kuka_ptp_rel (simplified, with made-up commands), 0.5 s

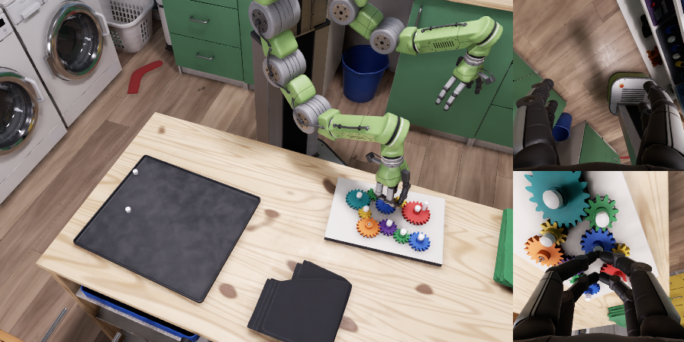R joints -9 15 23 84 127 139 37, 591 -116 71, 25 4 -97, -16 99 0, 3, tips 18 -9 146, 18 10 146, -18 6 146, -18 -6 146. L joints 26 -34 89 63 71 -161 136, 396 351 97, 0 0 -100, 0 -100 0, 126, tips 18 74 147, 18 -74 147, -18 -74 147, -18 74 147. Torso joints 642. Base. Camera 1037 -808 1148, -55 30 -78, 52 85 -4

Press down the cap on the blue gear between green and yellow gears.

R: PTP_REL {A1 0.70, A2 -2.43, A3 7.45, A4 0.26, A5 -8.37, A6 10.33, A7 -7.57}
R: GRIP(9.0)
R: SET_thumb({thumb_x -0.2, thumb_y -10.5, thumb_z 2.0})
R: SET_index({index_x 0.0, index_y 12.6, index_z 2.8})
R: SET_middle({middle_x 0.0, middle_y 11.9, middle_z 2.8})
R: SET_ring({ring_x 0.0, ring_y -11.9, ring_z 2.8})
L: PTP_REL {A1 0.25, A2 -0.71, A3 0.31, A4 0.56, A5 0.17, A6 -0.08, A7 -0.13}
